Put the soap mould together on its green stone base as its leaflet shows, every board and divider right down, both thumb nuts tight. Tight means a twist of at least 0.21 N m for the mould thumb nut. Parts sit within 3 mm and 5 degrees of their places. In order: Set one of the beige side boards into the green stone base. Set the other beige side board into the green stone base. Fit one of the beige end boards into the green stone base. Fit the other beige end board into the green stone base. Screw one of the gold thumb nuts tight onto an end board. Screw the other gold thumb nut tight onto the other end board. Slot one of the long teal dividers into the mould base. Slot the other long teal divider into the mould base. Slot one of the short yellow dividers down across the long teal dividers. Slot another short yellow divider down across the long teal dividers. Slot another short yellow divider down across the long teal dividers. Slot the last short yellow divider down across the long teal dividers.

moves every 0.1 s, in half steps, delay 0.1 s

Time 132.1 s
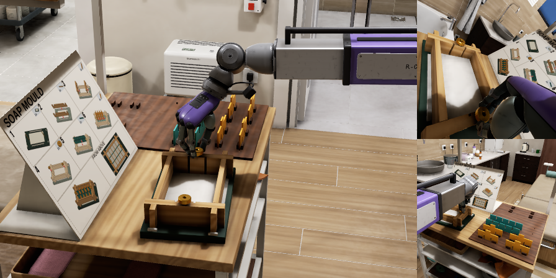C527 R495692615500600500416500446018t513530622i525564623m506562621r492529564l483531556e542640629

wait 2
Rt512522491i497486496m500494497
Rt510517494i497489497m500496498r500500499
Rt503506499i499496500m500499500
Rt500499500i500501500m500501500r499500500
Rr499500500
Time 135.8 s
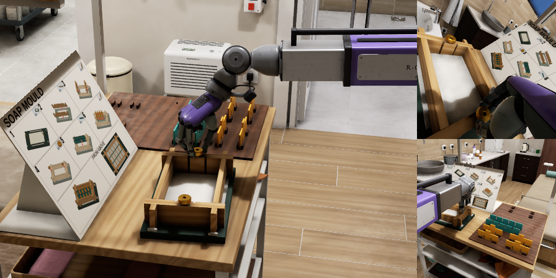C527 R495692615500600500412500453019t515530621i524565622m506564621r492529571l484530561e543640628

Rr500499496l500500498
Rr500499496l500500498
hold
Ri498486496r500500496l500501499
hold
Rt503529487
hold
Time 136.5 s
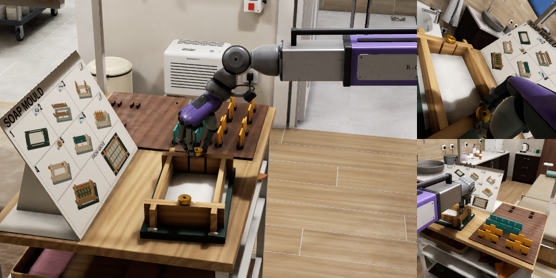C527 R495692615500600500412500453019t515530621i524564622m506563622r492528565l483531556e543640628

hold
R500498500500520500500
R502500502500542500500t502528487i498487496m500488495r500501498
R502498500500556500500
R502498502500560500500t504524490i498489497m499489496
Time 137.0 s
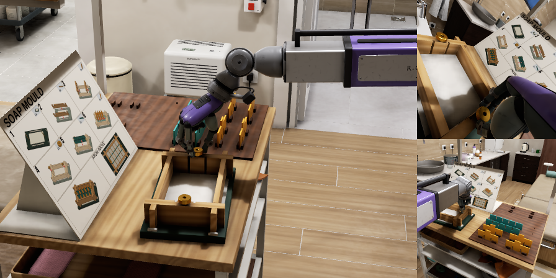C527 R496692614500600500403500477019t511531621i524564622m507565622r492529564l483531556e546640624

R500498502500560500500t506519493i498493498m499491496r500500498
R500498502500556502500t508520493i498492498m499489496
R501498504500538502500t510523492i497491498m499487495
Rt512526489i497489497m499486494
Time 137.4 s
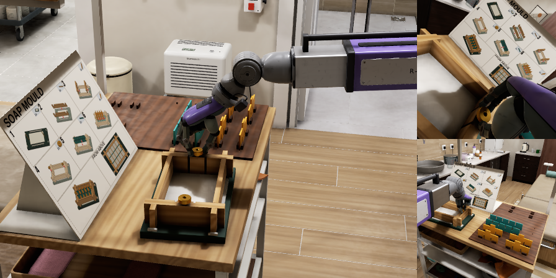C527 R496692615499600500400499506018t509531621i525564622m506564622r492529564l483531556e549640616

Rt512527488i497487496
Rt512525489m500489495
hold
R500498500500512500500
R502498500500532500500
R502498500500540500500t512524490m500491496
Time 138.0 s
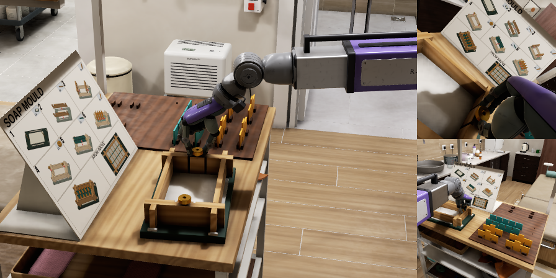C527 R496692615499600500401499512017t511531621i524565622m506563622r492529564l483531556e549640614

hold
Rt515523490i497488496
Rt515522491i497488497
R500498498500502500500t516522491
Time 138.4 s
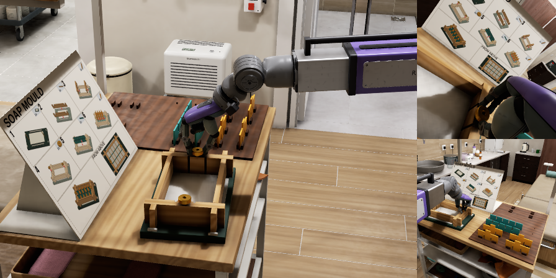C527 R496692615499600500403499526017t510532621i524565622m506563622r492529564l483531556e549640612

Rt516523490
hold
R502498498500506500500t516522491m500492497
R502498498500522500500
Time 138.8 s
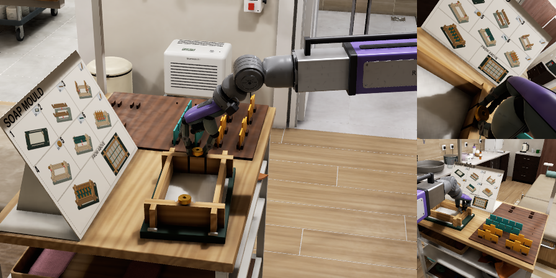C527 R496692615499600501404499527018t511531621i524566623m506562621r492529564l483531556e549640611

R502498498500540500500t515521491
R501498494498534500500m499494497
R499498494500518500500t514519492m500497498
Rm500498499
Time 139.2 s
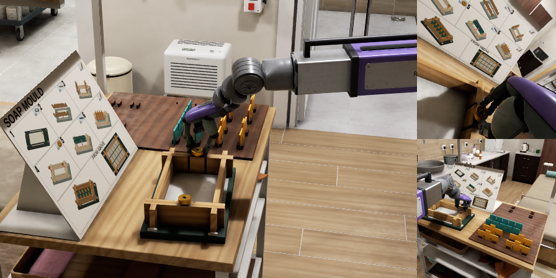C527 R496692616500600501410499544016t511532621i523566623m506560620r492529564l483531556e548640608

R499498494500502500500
hold
Rt508510497i499493498m500499499r500500499
Rt500499500i500499500m500499500r501500500l500500499
Ri500501500m500501500r499500500l500500499
R499498494r499500500l500500501
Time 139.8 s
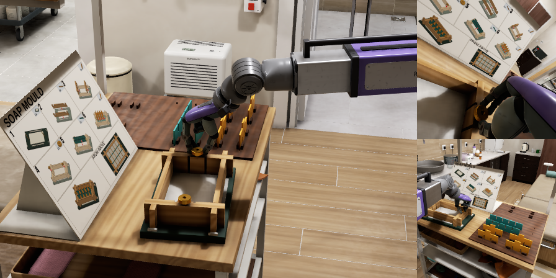C527 R496692615499600501411499545018t508531621i523567623m506561621r493529564l483531556e548640607

Rt502499500i500501500m500501500l500500501
Ri500501500m500501500
Rt503496500i500505500m500505500
Rt505490500i500508500m501512501r500500505l500499505
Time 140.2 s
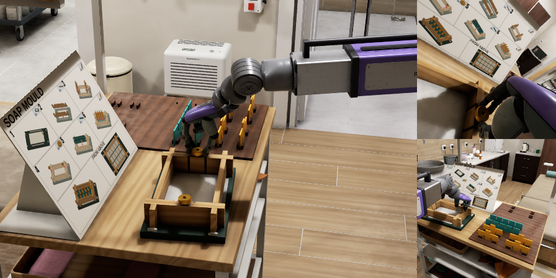C527 R496692615499600501411499545022t509529621i523568623m506563621r492529565l483531556e548640607

Rt506489500i500508500m501515501r500501510l500500509
Rt503494501i500504500m501510501l500501510
Ri501500500m500502501r500502506l500501506
Rt500501501i500499500r500501503l500501504
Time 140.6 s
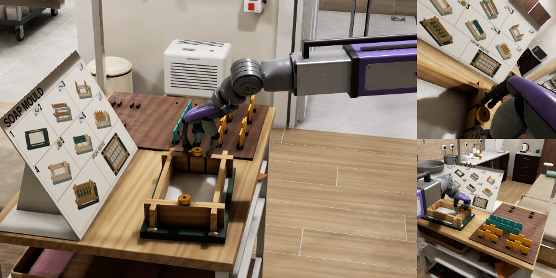C527 R496692615500600500411499545043t515519621i523576623m507577622r492530574l482531565e548640607

Ri500499500r500501503
Rl500501502
Rl500501503
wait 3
Rl500500501
R502496502
R502490502
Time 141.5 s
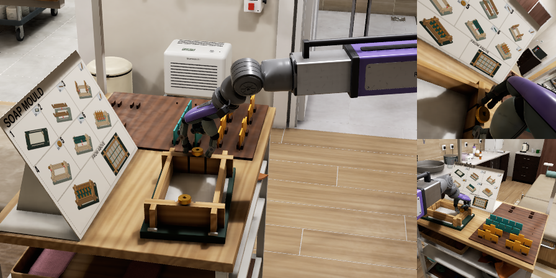C527 R496692615500600500411499545040t515520622i524575623m506575623r492531578l482532570e548640607

R502482502
R500474500
R500466500
R500468502
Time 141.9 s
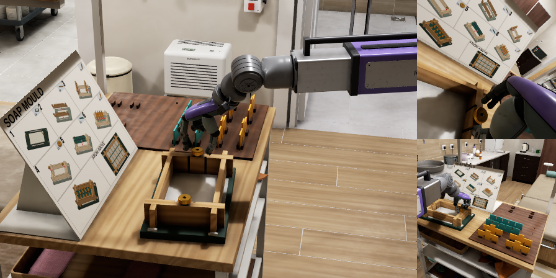C527 R496689615500600500411499545040t515520622i524575623m506575623r492531578l482532570e548637607

R502482502
hold
hold
hold
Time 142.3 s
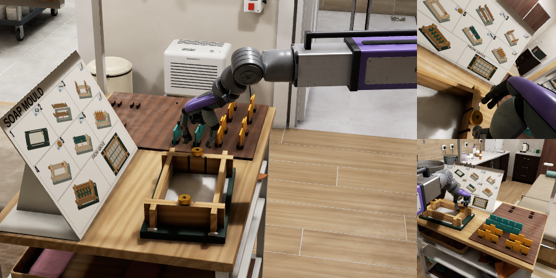C527 R496686615500600500411499545040t515520622i524575623m506575623r492531578l482532570e548635607

R499492516500498500500t500504500i500497500m500497500
R495484536500496500500t500507500i500493500m500493500
R492482567500494500500t500510500i500490500m500490500
R488486588500490500500t500505500i500495500m500495500
R485492610500488500500t500504500i500495500m500495500
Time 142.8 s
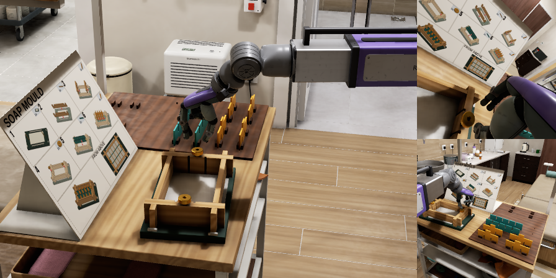C527 R494683625500600500409500541023t515528622i524566623m506567623r492531578l482532570e546633616

R483494620500486500500t500503499m500498500
R482496627500486500500t501511496i499493499m500494498r500500497l501500498
R482496627500486500500t500501500i500499500m500499500r499500500l500500501
R482500625500486502500l500500501
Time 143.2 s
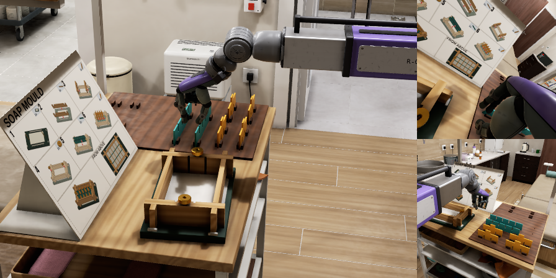C527 R490683648500600500405500532012t516535620i523561623m506562622r492531577l482532569e542632637

R484504624500486502500m500502501r500500501
R485510620500486500500
R483516614500486500500i500501500
R487524593500488500500
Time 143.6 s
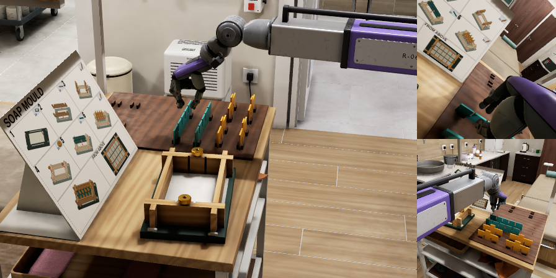C527 R487685670500600500403500523018t515531622i524564623m506564623r492531578l482532570e538634659

R492530567502492502500
R496530538
R497528517
R501518504500500500500
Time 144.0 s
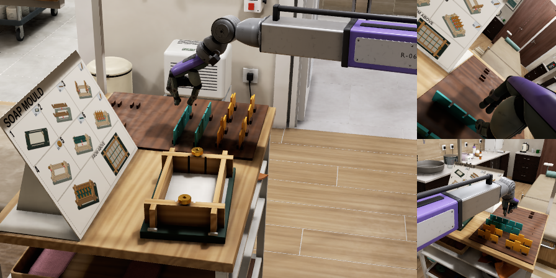C527 R485690680500600500402500519018t515531622i524564623m506564623r492531578l482532570e536639668

hold
hold
hold
hold
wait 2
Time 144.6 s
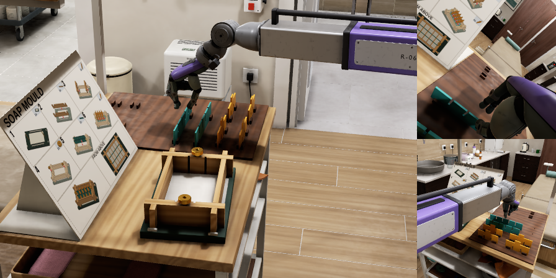C527 R485692680500600500402500520018t515531622i524564623m506564623r492531578l482532570e536640668

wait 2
R500510498
R500522498
R500534498
R500536500
R502534500
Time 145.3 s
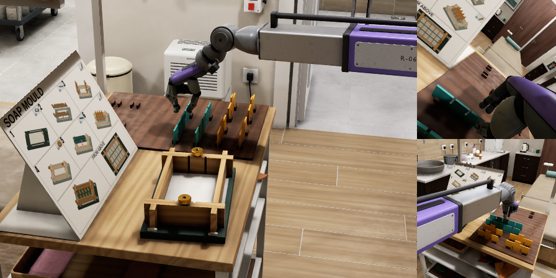C527 R485696680500600500402500520018t515531622i524564623m506564623r492531578l482532570e536645668

R502524500
R502514500
hold
hold
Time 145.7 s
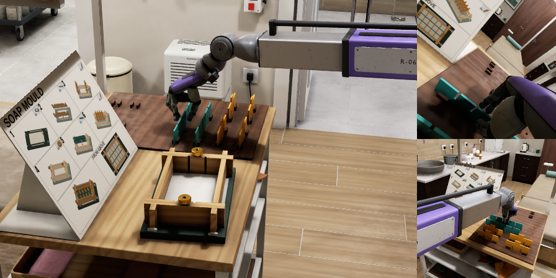C527 R485701680500600500402500520018t515531622i524564623m506564623r492531578l482532570e536648668

hold
Rt500505499i499496499m499497499
hold
Rt500505499i499496499
Rt501505500i499496499m499498500
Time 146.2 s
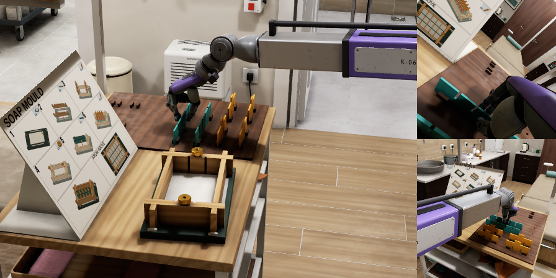C527 R485701680500600500402500520011t515535621i523560622m505561622r492531578l482532570e536648668

Rt501504500i499496499m499498500
Rt501505500i499496499m499498500
Rt501505499i499496499m499497499
Rt501506499i500496499m500497499
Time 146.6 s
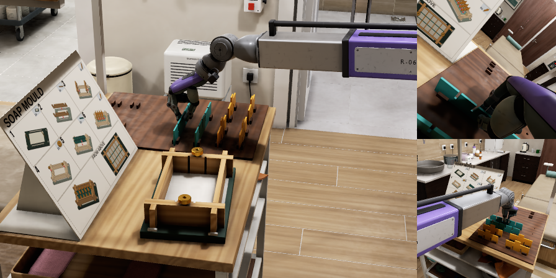C527 R485701680500600500402500520002t516540621i521556621m504558622r492531578l482532570e536648668

Rt501507498i500496499m500497499
Rt501508497m500497499
hold
Rt500507497
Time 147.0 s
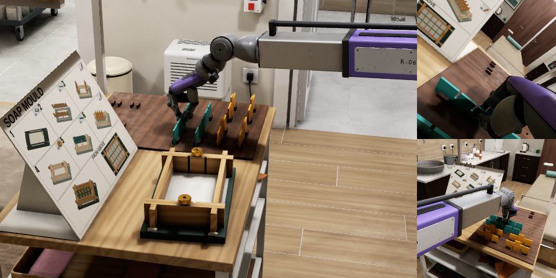C527 R485701680500600500402500520001t516541621i522556621m504557621r492531578l482532570e536648668

hold
R502490500
R502476500
R502456498
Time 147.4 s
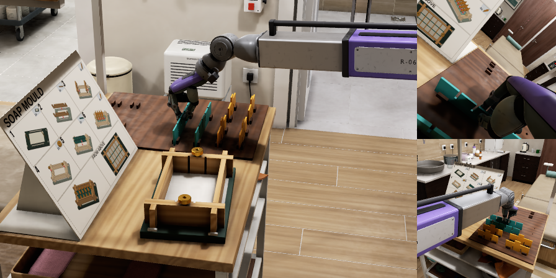C527 R485699680500600500402500520001t516541621i522557621m504557621r492531578l482532570e536646668

R502436491
R502418473
R502408444500498500500
R504414415
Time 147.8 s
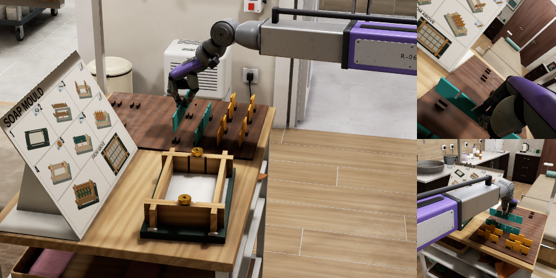C527 R485686675500600500402500519000t516541621i522557621m504557621r492531578l482532570e536635664

R506430392500496502500
R505452378
R505468370498496502500
R504480366498496500500
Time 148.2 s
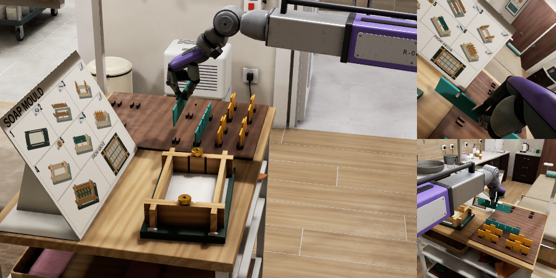C527 R486675650499600501401498517000t516541621i522557621m504557621r492531578l482532570e539626646

R506488366498496500500
R504494366500496500500
R506498368500496502500
R506500366500496502500
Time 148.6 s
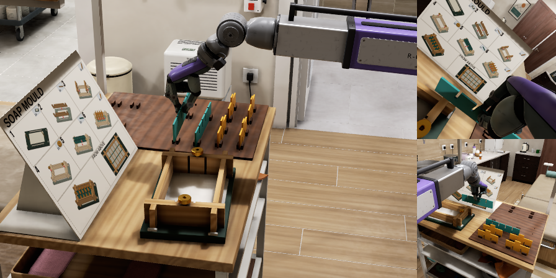C527 R486674628498600501401498515000t516541621i522557621m504557621r492531578l482532570e540625625

R506502366498496500500
R505506370498496500500
R505512372498496500500
R504516385500496502500
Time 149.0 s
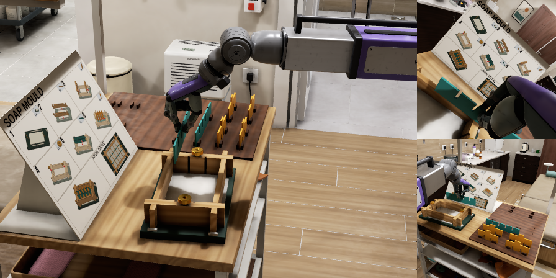C527 R487676599498600501401498512000t516541621i522557621m504557621r492531578l482532570e542627604

R505522407
R503526438
R503530469
R502524489498498500500
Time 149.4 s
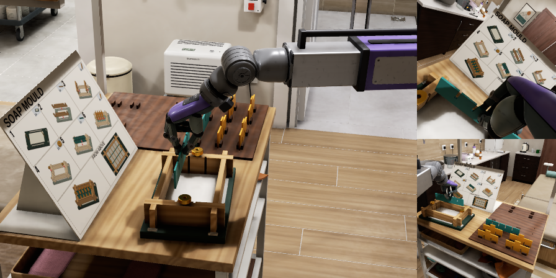C527 R488680588497600502401497512000t516541621i522557621m504557621r492531578l482532570e542631592

hold
hold
hold
hold
hold
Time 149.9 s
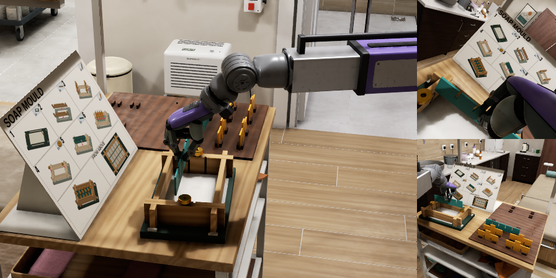C527 R488682588497600501401497511000t516541621i522557621m504557621r492531578l482532570e542633593

R501498504
R501498506
hold
hold
hold
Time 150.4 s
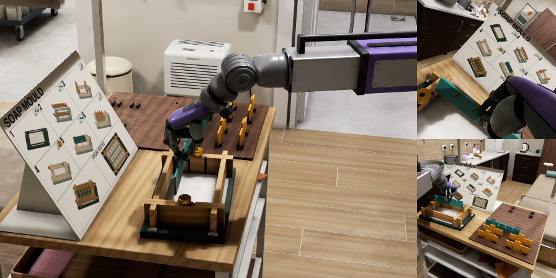C527 R488682589497600501401497511000t516541621i522557621m504557621r492531578l482532570e542633593

R502506500
R504512499498502502500
R504516499
R502512500
R502508500
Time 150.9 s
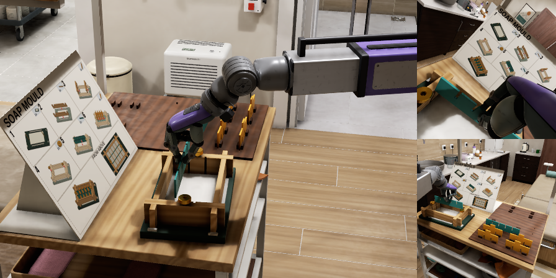C527 R488685588496600500401496512000t516541621i522557621m504557621r492531578l482532570e543635593

R500506502
R502506502
R500506502
hold
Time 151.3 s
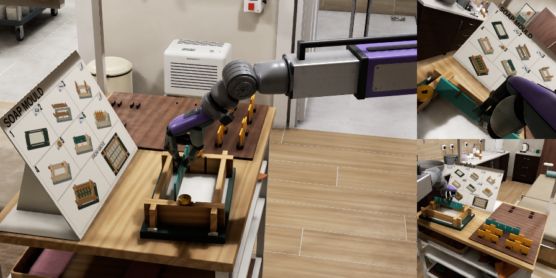C527 R488686588496600500401496512000t516541621i522557621m504557621r492531578l482532570e543637593

hold
hold
R502510502
R502522502
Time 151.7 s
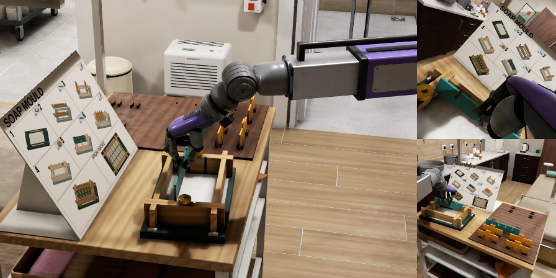C527 R488687588496600500401496512000t516541621i522557621m504557621r492531578l482532570e543637593

R502532502
R502532502
R502532502
R500530502
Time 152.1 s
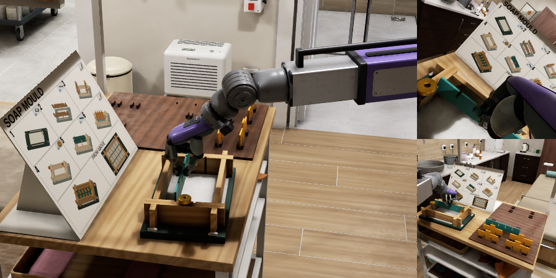C527 R488693588496600500401496512000t516541621i522557621m504557621r492531578l482532570e543643593

R500522502
R501514504
hold
hold
